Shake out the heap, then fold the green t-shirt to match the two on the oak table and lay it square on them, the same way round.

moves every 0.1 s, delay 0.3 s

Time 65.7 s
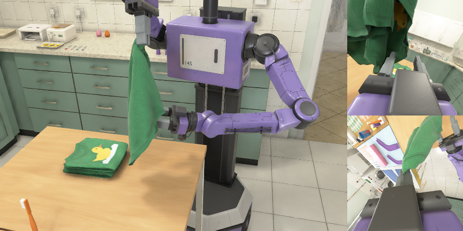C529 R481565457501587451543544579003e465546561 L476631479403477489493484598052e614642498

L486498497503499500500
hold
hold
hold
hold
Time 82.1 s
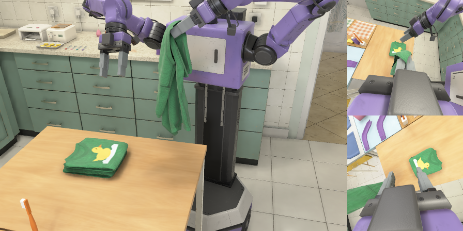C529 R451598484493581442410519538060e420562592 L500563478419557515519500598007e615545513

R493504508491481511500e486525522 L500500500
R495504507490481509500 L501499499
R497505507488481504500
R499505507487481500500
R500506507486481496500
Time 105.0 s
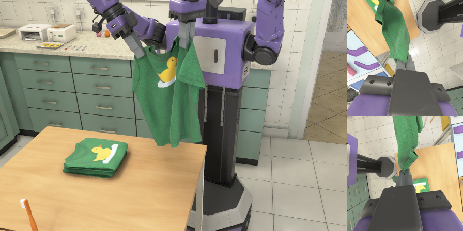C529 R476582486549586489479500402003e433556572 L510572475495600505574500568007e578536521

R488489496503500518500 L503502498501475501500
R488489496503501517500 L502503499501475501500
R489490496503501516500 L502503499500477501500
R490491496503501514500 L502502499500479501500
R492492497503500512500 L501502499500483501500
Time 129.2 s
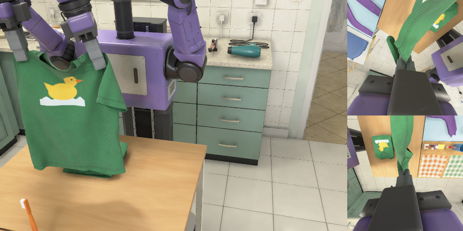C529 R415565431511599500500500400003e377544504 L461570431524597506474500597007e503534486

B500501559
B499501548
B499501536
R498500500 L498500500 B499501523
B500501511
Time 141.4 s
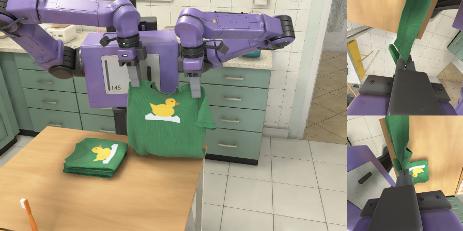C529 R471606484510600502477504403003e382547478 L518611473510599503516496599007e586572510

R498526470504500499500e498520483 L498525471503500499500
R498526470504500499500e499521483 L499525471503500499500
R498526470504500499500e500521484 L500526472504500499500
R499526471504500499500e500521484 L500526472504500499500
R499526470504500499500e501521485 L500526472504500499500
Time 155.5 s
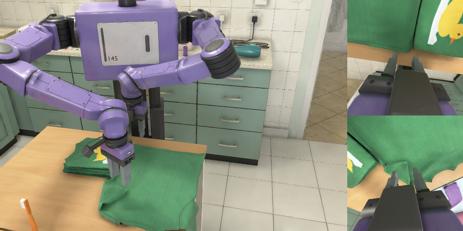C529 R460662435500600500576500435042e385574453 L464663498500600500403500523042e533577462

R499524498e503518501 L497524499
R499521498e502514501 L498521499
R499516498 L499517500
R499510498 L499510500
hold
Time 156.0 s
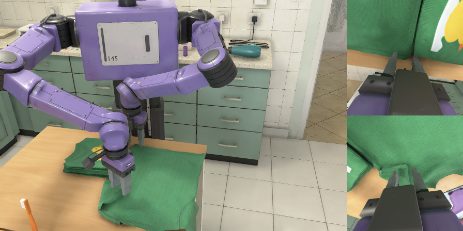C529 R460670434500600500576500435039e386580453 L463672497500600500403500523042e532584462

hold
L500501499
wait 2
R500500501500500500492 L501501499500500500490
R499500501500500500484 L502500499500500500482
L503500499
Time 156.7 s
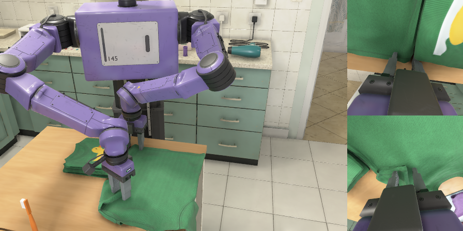C529 R459675433500600500576500435039e387582453 L462676497500600500403500523042e531587463

R498499501500500500490 L503500499500500500490
R498499501500500500490 L503500499500500500490
R498500502500500500495 L503500500500500500495
L504500500
R499500501500500500495 L504500500500500500495
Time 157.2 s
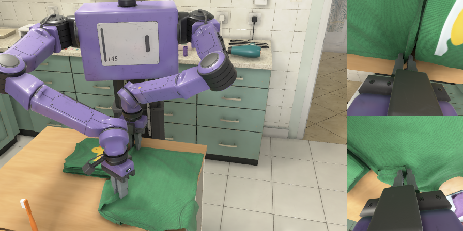C529 R459675434500600500576500435013e387582453 L463676497500600500403500523014e532586463

R499500501 L504500499
R499500501 L503500499
R499500501
L501500500
hold
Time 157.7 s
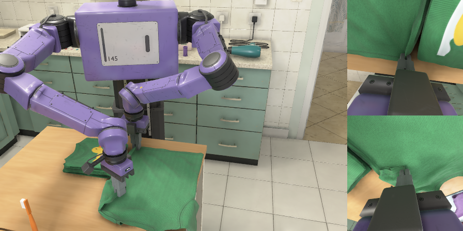C529 R458675434500600500576500435002e386582453 L465676496500600500403500523004e533586463

hold
R501496500500501500500 L501498500501500501500
R502491499500502500500 L502495500501500502500
R504484498500503500500 L503490500502500505500
R506478497500505500500 L504487499502500507500e528498505
R508476497500506500500 L505485498502500510500e534497508
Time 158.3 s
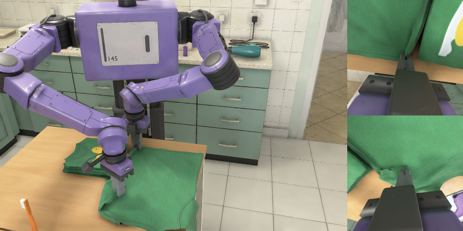C529 R458674434500600500576500435002e386582454 L465676496499600500403499523004e534586463

R510475495500507500500e504489498 L507485498502500511500e540498511
R511478494500508500500 L508487499503500512500e542497513
R512480494500508500500 L509490498503500512500e543499516
R513483493500508500500 L509492498503500513500
R515485493500508500500 L510493498503500513500
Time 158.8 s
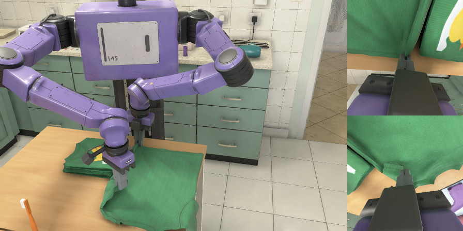C529 R461666433500600500571500430002e386577453 L467671496488599503403488523004e544584465

R516489492500509500500 L510494498503500513500
R517491492500509500500 L510495498503500513500
R517494492500509501500 L510497498503500513500
R517497492500508502500 L510498497503500513500
R517501492500508504500 L510500498503500513500
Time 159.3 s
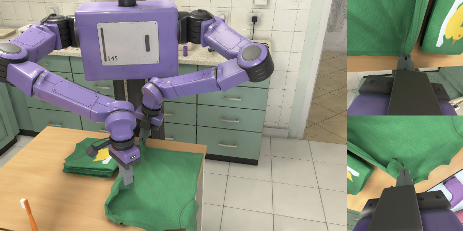C529 R466660430500600500563500422002e391574452 L471668495472596507407471522004e561584472

R518505492501508504500 L510501498503500512500
R519508492501508505500 L509503498503500512500
R519510492501509505500 L509504497503500512500
R518511492500508505500e532511503 L508505497503500513500
R517512492500509505500e532515504 L508505498503500513500
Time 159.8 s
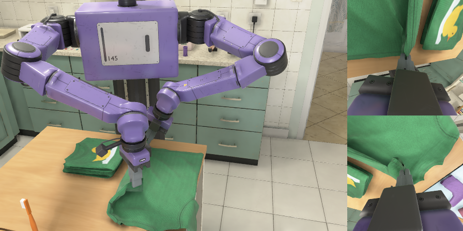C529 R473660427496600501554503416002e400574451 L475667494456589510413455520004e574584483

R516515493500508505500 L507507499503500513500
R516518493500509506500 L506507499503500513500
R514521494500508506500 L504508499503500512500e509503513
R512521495500507505500 L504508498502500511500e506503510
R509519496499505504500 L502507498502499509500e504504507
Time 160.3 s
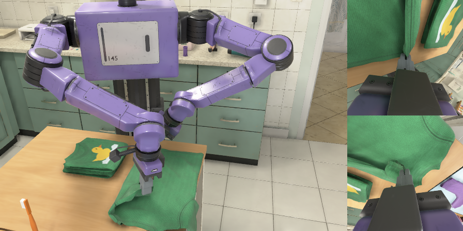C529 R480665424489599503543507410002e413578453 L478670494442580514422440518004e582584492

R506515497499504502500 L502506498501499506500e503504506
R504509498
L500502500500500502500
R500501500500501500500
R500500500
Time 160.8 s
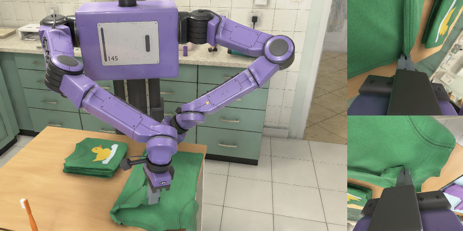C529 R484672422483599504535509407002e424585457 L479672493432572516430430516004e584585496

hold
R500500500
hold
hold
R500500499500500500513 L501498500500500500510
R501499498500500500521 L501496500500500500516
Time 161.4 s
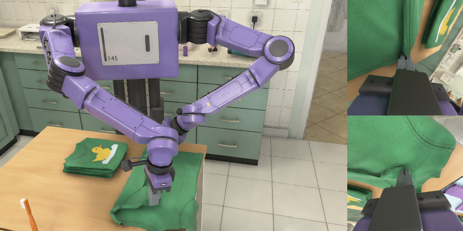C529 R484673422483599504534509407002e426586457 L479673493431571516431429516004e584585496

R502498497 L503494500
R503496496 L505491499
R503492493 L509486498
R504485491 L514481497
R505475490499503498500 L519474496
R506467492498506496508 L523467495500500500510
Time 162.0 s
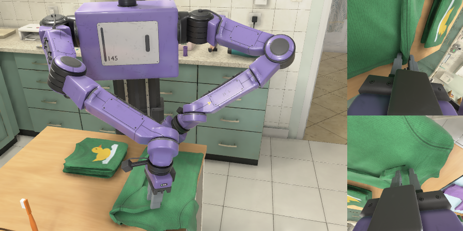C529 R485672421483599504534509407023e426586458 L480671493431571516431429516020e585584498

R503460498498509493500 L525458494
R498456507497511492514e465467486 L525450494500500500510
R490454520497511491500 L523444494
R484456529497510491500 L518452494501501500500
R486467526498508494500 L511468497
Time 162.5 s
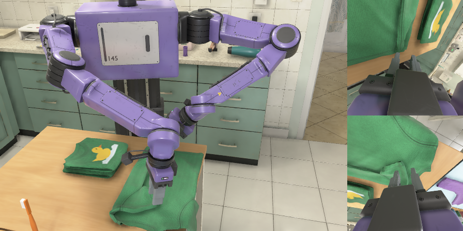C529 R487665418486599503531508405031e425581456 L486663491431571516431429516030e592579510

R490482518
R496493508501502499500
hold
hold
hold
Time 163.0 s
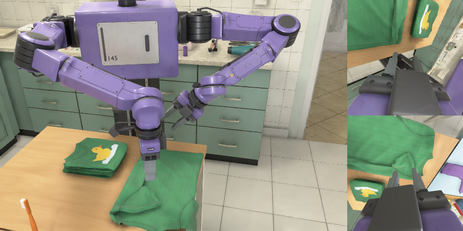C529 R483648426497600500519500402037e409567452 L494645489431571516431430516040e596576526

R495498505500498500500 L506498496500500501503
R490496510500496500500 L514497492500499503506
R483493517500493499500e476494499 L525496484500499504500
R478491524500490499500e469492500 L535495479501498506505
R475488531500486499500e466491501 L542495472501498507500
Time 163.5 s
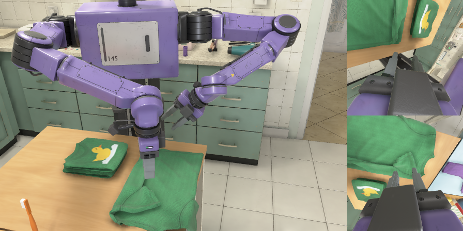C529 R482648427497600501518501402037e408566452 L495645489431571517431429516042e596576526

R474486536500484499500 L547494467501497508505
R477486539500483499500 L548494463501497508500
R481486539500482499503 L546495462501497508506
R487488538501482499500e481492504 L541496463502497509500
R493489537501482499500e488494503 L536497464502497509505
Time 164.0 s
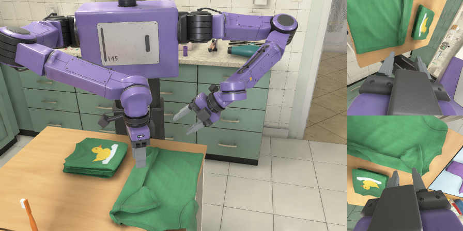C529 R475645435498600500530501405037e397563452 L506643482427566516435425514056e596577535

R500491535501482500500e496497501 L530498465501496509500
R507492533500481500500 L524498466501495510504
R514493532500481500500 L519500466501495511500
R519494531500481500500 L515501465501494512505
R525494531501481500500 L512504463500494513500
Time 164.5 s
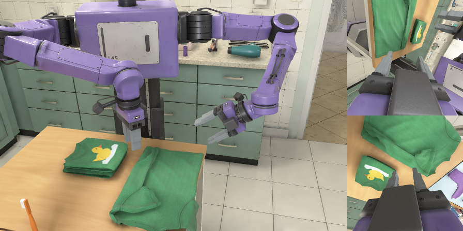C529 R469639451500600500554500416040e389559454 L524641466418556513445417509067e596576530

R530494530501480500500e531502498 L509507461500493513504e491505465
R536495530500480500500e537504498 L506510459500493513500
R541495530500480500500e544505500 L503513456500493513505
R548496529500480500500e549506502 L500515454500493513500
R553496529500480500500e553508505 L497518453500493513504
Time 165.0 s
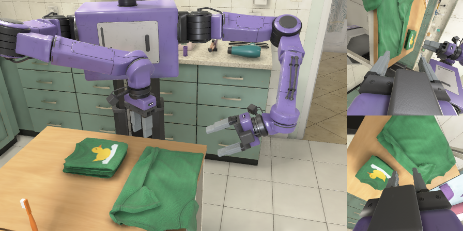C529 R477637463500600500574500432040e397558453 L530642453409541508459409505080e594575518

R559496528500480499500e560509510 L494520451500493513500
R563497528500480499500e561512514 L491522451501493513503
R565498525500482499500e562512519 L488522454501494513500
R562499522500484499500e559514522 L486520459500494511500
R553498517500487499500e548512521 L486517467500495509500
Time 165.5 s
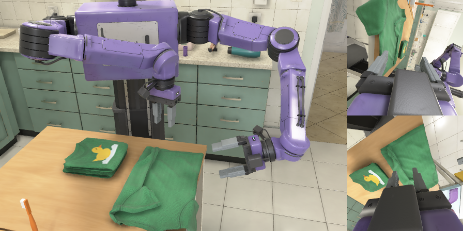C529 R495635474499600500589500454040e416561454 L531648435403524500476403502089e587582500

R541499513500490499500 L488513475500496507500
R526499508500493499500 L492509485
hold
hold
hold
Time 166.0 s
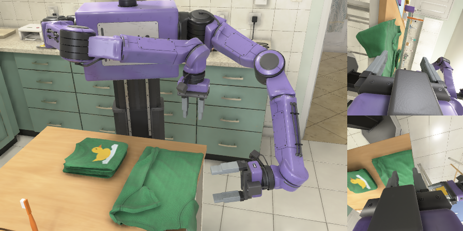C529 R517635482499600500597501474040e437565462 L526655420401510493490400500092e575595487

hold
hold
R500502500 L500501500
R500508500e500508500 L500507500e501507501
R500516500e500517500 L500516500e501516501
R500525500e500525500 L499526500e501525500
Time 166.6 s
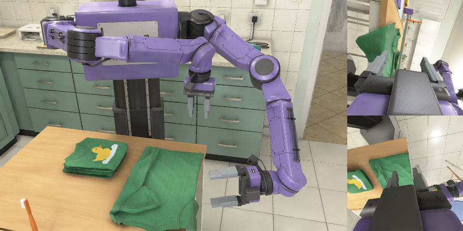C529 R521635483500600500597500478040e440566464 L525656418401508492492400500092e572598486

R500533500e500531500 L500533500e498532499
R500536499e500533500 L500536500e497534499
R499535500e500533500 L500535500e498534500
R499533500e500532500 L500533500e499533500
R499531500e500531500 L500531500e500532501
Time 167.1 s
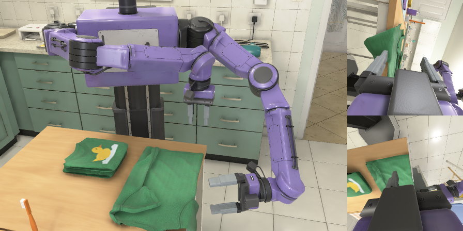C529 R521643483500600500597500477040e440572464 L525665418401508492492400500092e572604485

R500530500e500531500 L500531500e500531500
R500527500e500529500 L500527500e503527501
R500520500e500524500 L500520500e505521502
hold
hold
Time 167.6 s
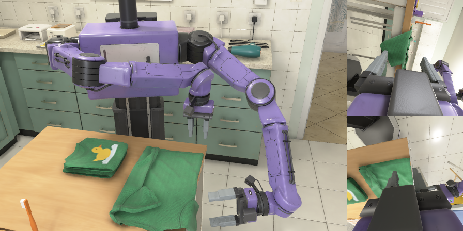C529 R521656483500600500597500477040e440585464 L525677418401508492492400500092e571617485

hold
hold
L500502500500499501500
R500501500 L499504500500499502500
L499506500500498503500
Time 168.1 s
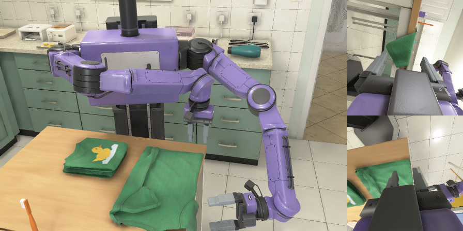C529 R521659483500600500597500478040e440591464 L525681418401508492492400500092e572622486

R500502500500500499497 L499507500499498505500
R500503500 L498509500499498506500
R501504500 L497509499499497507500
R501505500500500499500 L496510499499497508500
R501506501 L495509500499497508500
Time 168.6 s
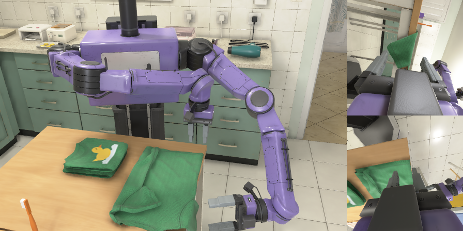C529 R521660483501600500597499477037e440591464 L525683418401504490495400500092e571625486

R501507501499500499500 L494508500499497509500
R501508500 L493506500499496509500
R501509500499500499500 L492505500499496509500
R501510500500500499500 L492504500499496508500
R501510500500500499500 L491503500499497508500
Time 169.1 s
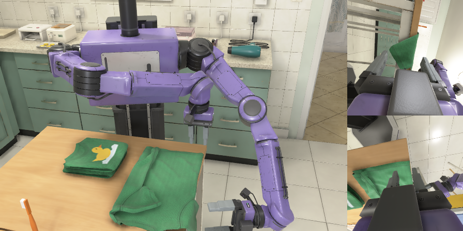C529 R521662483502600500597498477037e440592464 L524686417401495487505400502092e566632485

R501511500 L489502500499497507500
R502514500500500499500 L482501499499498506500
R502517500500500499497e502514500 L476501499499499505500
R502518500e501519501 L475500499499500505500
R502517499e501523500 L479498499500500504500
